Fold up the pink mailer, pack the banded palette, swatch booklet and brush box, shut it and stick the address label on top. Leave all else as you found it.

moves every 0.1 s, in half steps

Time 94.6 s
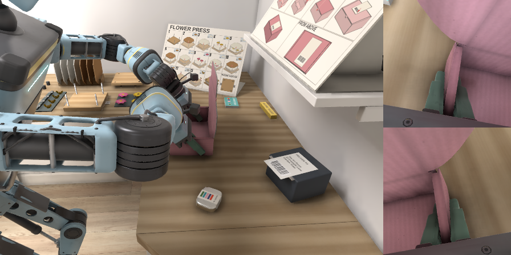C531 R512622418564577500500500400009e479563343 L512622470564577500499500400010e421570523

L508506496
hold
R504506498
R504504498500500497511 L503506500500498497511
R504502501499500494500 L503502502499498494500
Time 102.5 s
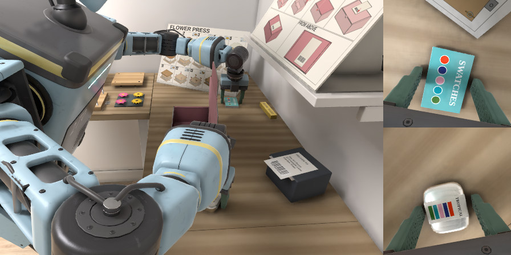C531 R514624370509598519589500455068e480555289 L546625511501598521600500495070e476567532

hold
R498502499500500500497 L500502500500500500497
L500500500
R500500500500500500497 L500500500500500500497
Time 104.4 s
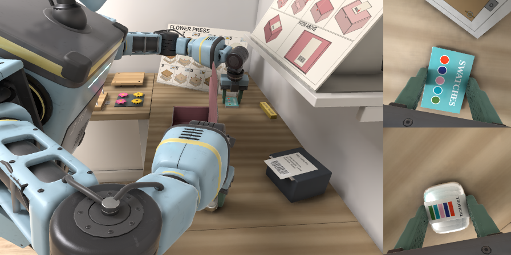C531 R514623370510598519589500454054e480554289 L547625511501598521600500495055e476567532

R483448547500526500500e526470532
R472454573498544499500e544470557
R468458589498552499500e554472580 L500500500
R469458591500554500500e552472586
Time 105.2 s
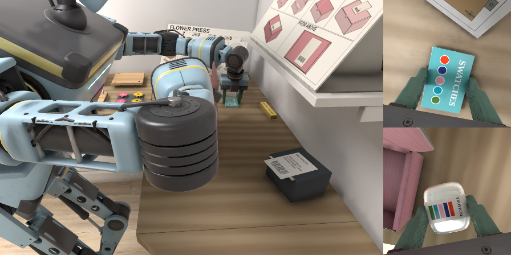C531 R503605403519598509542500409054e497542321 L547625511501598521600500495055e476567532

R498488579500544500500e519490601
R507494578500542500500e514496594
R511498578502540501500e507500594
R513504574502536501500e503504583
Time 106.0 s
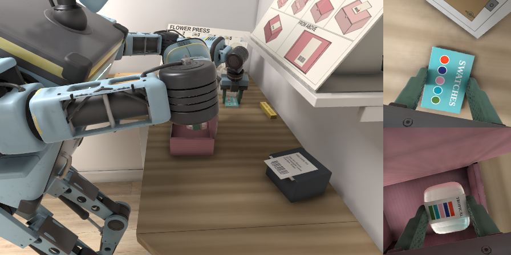C531 R507606433521598500499500400054e500544356 L546625511501598521600500495055e476567532

R501568507
R499570502
R500558500e500528504
R500542500500500500509e499518502
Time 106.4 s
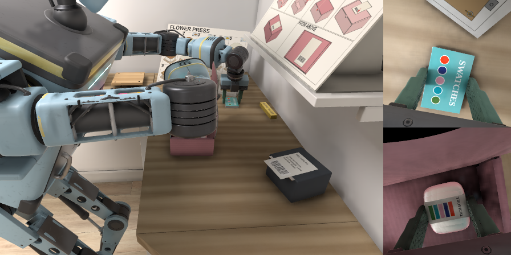C531 R507620434521598500500500400054e500552358 L546625511501598521600500495055e476567532

R500522500e499510502
hold
hold
R500500500
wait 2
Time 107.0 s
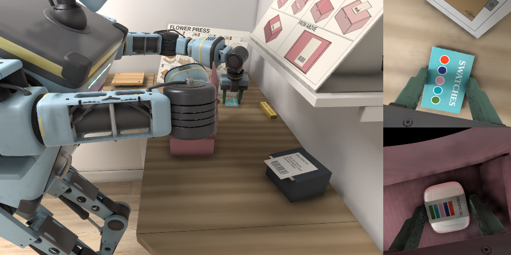C531 R507623434521598500500500400063e500553358 L546625511501598521600500495055e476567532

R500460500 L498474499500502500500
R501422498 L493446495500506500500
R500406494 L480426490500518500500e486464518
R498420484e499450482 L466420482500528500500
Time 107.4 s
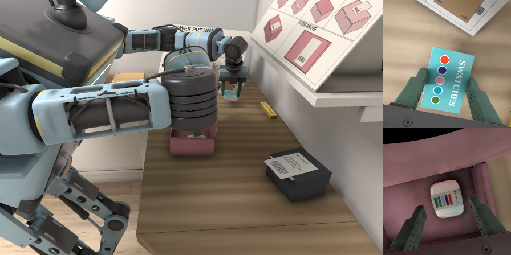C531 R507610433521598500499500400063e500546356 L545616510503598521599500489055e474563534

R497452460 L456416480500534500500
R497484434 L453420479500538500500
R496500419 L449432477499538502500
R497500417 L445440476499536502500
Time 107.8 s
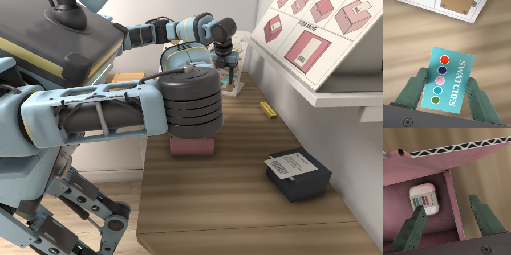C531 R506604419521598500500500400063e500542344 L533597505509598519592500460055e468557540

R496500419 L437448474500536500500
R496500419e489490420 L431454474500536500500
R496500414 L430462471499538502500
R496500408 L429468469501538503500
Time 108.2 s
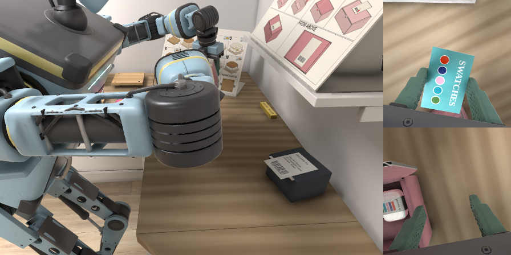C531 R505604400521598500500500400063e498541326 L518588499514598516577500436055e460554544

R497502402 L427474462501540503500
R496502399 L427480455499544502500
R497500397e452496401 L436488446499550502500e487488505
R495500405 L447496433500554500500e505492498
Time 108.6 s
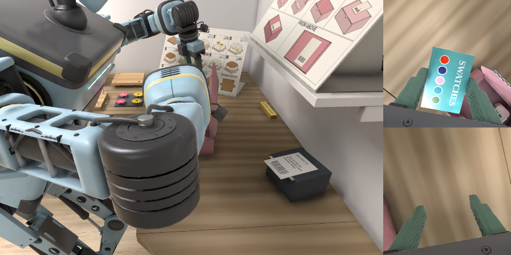C531 R505604379521598500500500400063e490542304 L504584489518598511551500414055e455552547

R498500441 L470508425500552500500e529498486
R500502478 L492522423499548502500e545506479
L509530430499542502500
R501500503 L512536438499536502500
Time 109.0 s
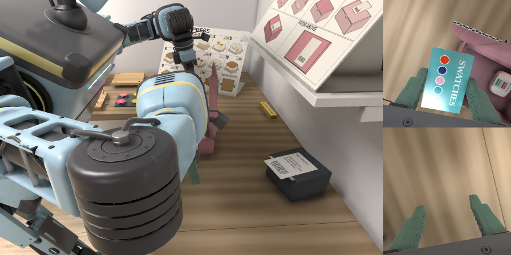C531 R505604374521598500500500400063e485542297 L502589473521598505519501402055e463552542

L513536443499530502500
L512538449498528499500
L511540453498520499500
L509542456500512500500
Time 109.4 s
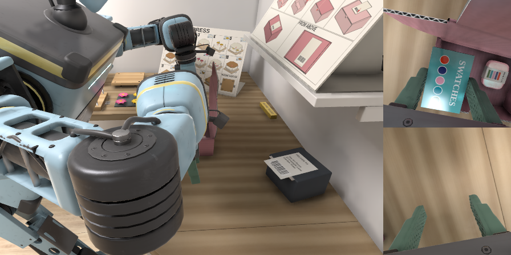C531 R505604374521598500500500400063e485542297 L505598462521598500502500400055e472557537

L509544456500506500500
L510546461
L507556473
L503566486
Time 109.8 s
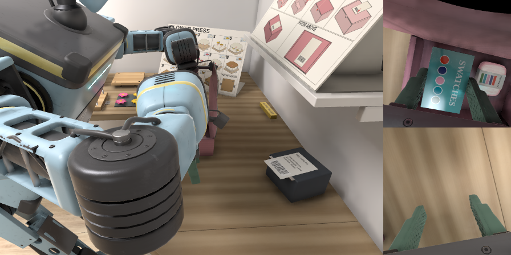C531 R505604374521598500499500400063e485542297 L506609455521598500500500400055e478563531

L502572496e496526498
L500570500e491528501
L499556502e491524501
L500542500500500500510
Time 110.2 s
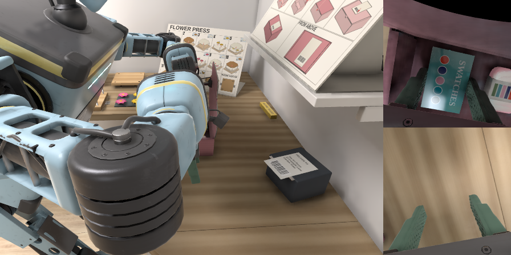C531 R505604374521598500500500400063e485541297 L506622455521598500500500400055e477569530

L500522500
L500506500
hold
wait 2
L500460500
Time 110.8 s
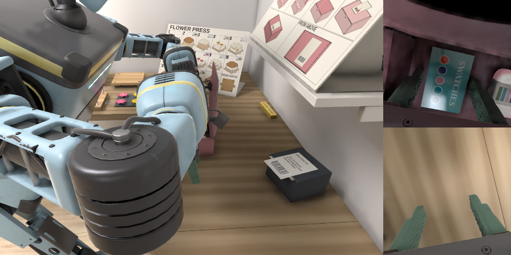C531 R505604374521598500499500400063e485542297 L506624455521598500500500400065e477570530

L500420500
L500406506500504500500
L501416518500508500505
L505442541500520500500
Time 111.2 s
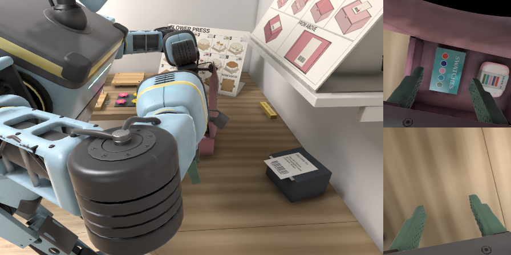C531 R505604374521598500500500400063e485542297 L506607457521598499497500400070e477562532

L509468562500532500505
L510482575500536500500
L512484576500538500505
L516486573500538500500
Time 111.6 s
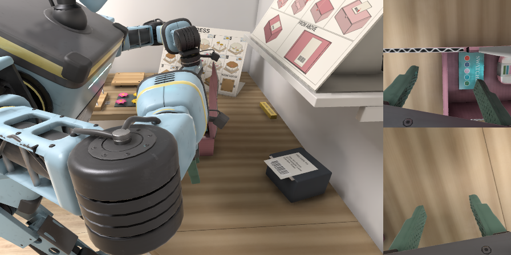C531 R505604374521598500500500400063e485542297 L509601472520598494472500404080e462558543

L518490572502540501505
L525496571502542501500
L533502567500542500505
L544508561500544500500e482492508
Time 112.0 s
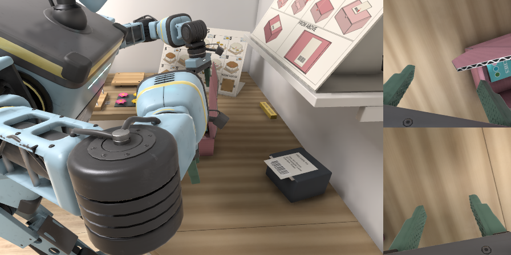C531 R505604374521598500500500400063e485542297 L514600487517598488445500417090e451557548

L556514553500546500505
L563518541500544500500
L567522527501540498505
L575522518501540498500
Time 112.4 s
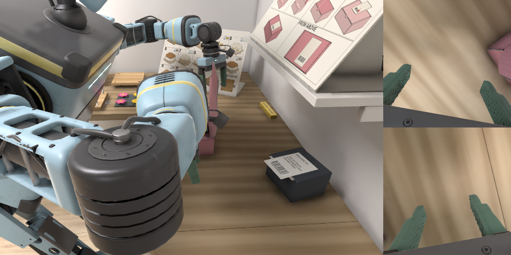C531 R505604374521598500499500400063e485542297 L527604496513598483421500438100e455557546

L582524510503540499500
L590524502503540499500
L597526496501540498500e583512445
L601528491500540500500e585506433
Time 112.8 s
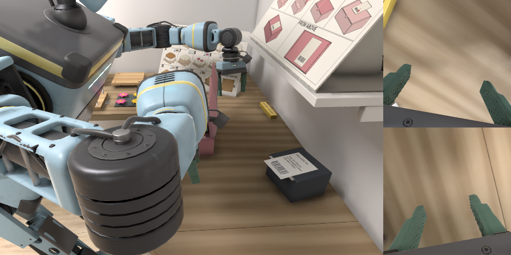C531 R505604374521598500499500400063e485542297 L546609497507598480407500464100e471561537

L600526489501536498500
L592522486501528498500
L583522486501518498500
L574518489503510499500
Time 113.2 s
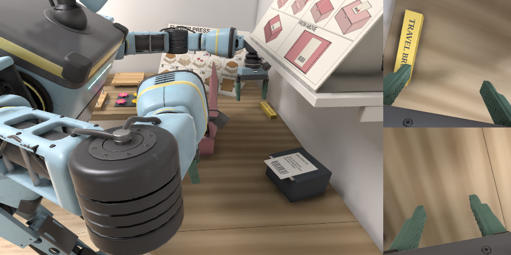C531 R505604374521598500499500400063e485542297 L566614494503598479401499485100e488562520

L565516490
L551512491
hold
L507502499
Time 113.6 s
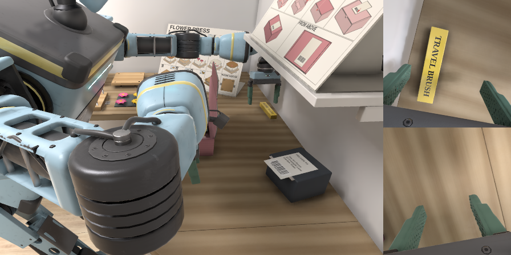C531 R505604374521598500499500400063e485542297 L576617493502598479401500487100e497561504

hold
hold
L499516493498500499500
L497532486
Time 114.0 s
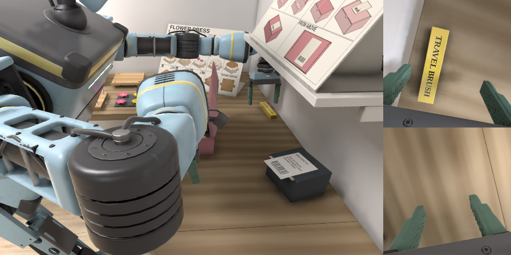C531 R505604374521598500500500400063e485542297 L576618492503598479401500487100e497562505

L498540488
L502534490500500500497
L500522494
L501508498500500500497
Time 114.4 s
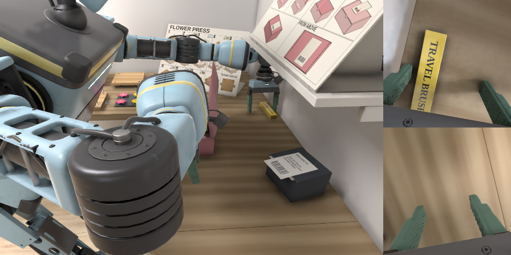C531 R505604374521598500499500400063e485542297 L576625490503598479401500487097e497566503

hold
L500500500500500500497
hold
L500498500500500500497
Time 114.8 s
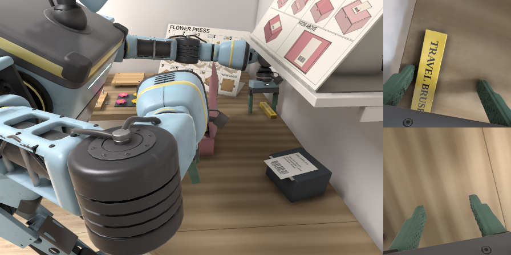C531 R505604374521598500499500400063e485542297 L576625490503598479401500487091e497566503

hold
L500500500500500500497
hold
L500500500500500500497
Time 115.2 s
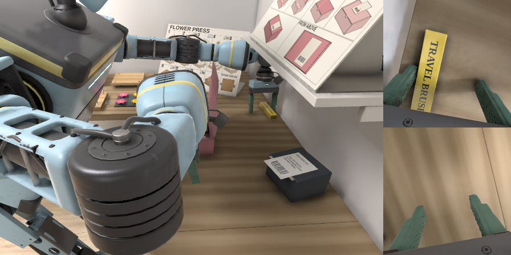C531 R505604374521598500500500400063e485542297 L576625490503598479401500487085e497566503

hold
L500500500500500500497
hold
L500500500500500500497
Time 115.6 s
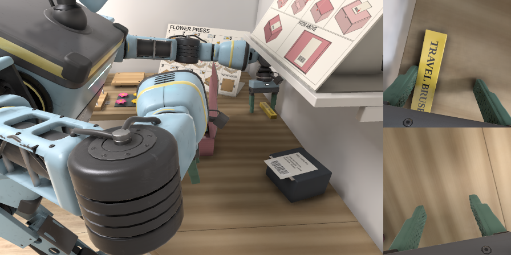C531 R505604374521598500500500400063e485542297 L576625490503598479401500487079e497566503

hold
L500500500500500500497
hold
L500500500500500500497
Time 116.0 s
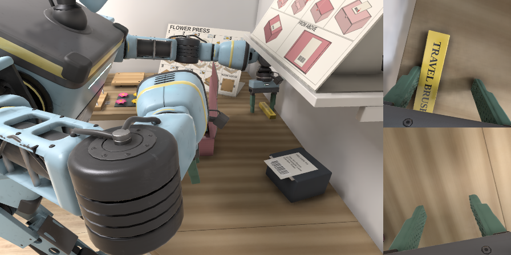C531 R505604374521598500500500400063e485542297 L576625490503598479401500487073e497566503

hold
L500500500500500500497
hold
L500500500500500500497
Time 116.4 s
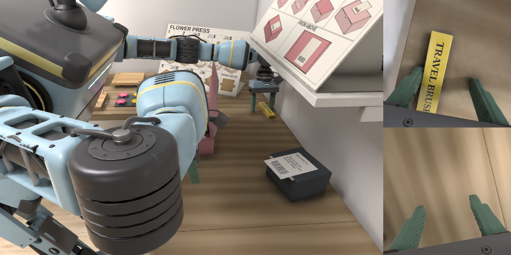C531 R505604374521598500500500400063e485542297 L576625490503598479401500487067e497566503

hold
L500500500500500500497
hold
L500500500500500500497
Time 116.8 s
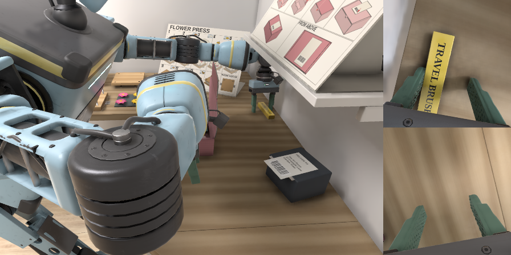C531 R505604374521598500500500400063e485542297 L576625490503598479401500487061e497566503

hold
L500500500500500500497
hold
L500500500500500500497
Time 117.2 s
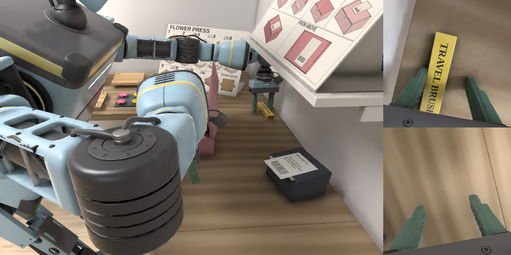C531 R505604374521598500500500400063e485542297 L576625490503598479401500487055e497566503

hold
L500500500500500500497
hold
L500500500500500500497
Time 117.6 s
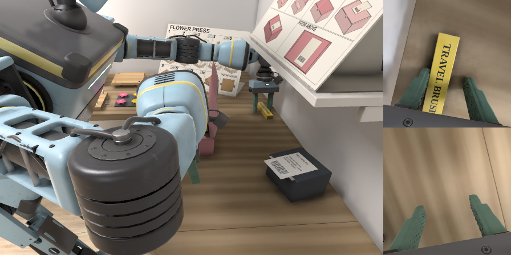C531 R505604374521598500500500400063e485542297 L576625490503598479401500487049e497566503

hold
L500500500500500500497
hold
L500500500500500500497
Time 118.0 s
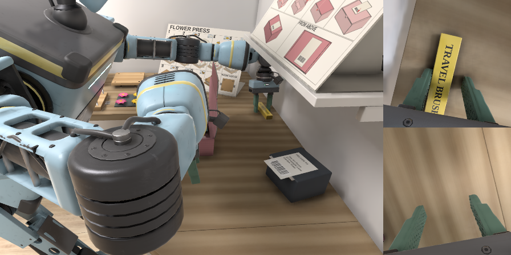C531 R505604374521598500500500400063e485542297 L576625490503598479401500487043e497566503

hold
L500500500500500500497
hold
L500500500500500500497
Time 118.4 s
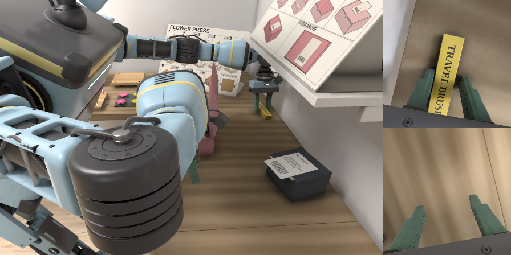C531 R505604374521598500500500400063e485542297 L576625490503598479401500487037e497566503

hold
L500500500500500500497
hold
L500500500500500500497
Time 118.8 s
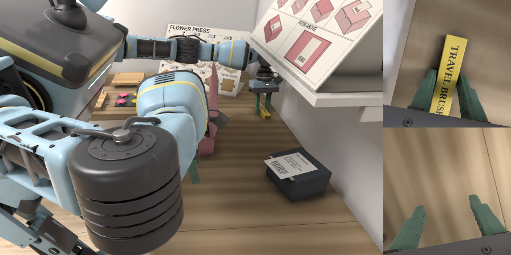C531 R505604374521598500500500400063e485542297 L576625490503598479401500487031e497566503

hold
L500500500500500500497
hold
L500500500500500500497
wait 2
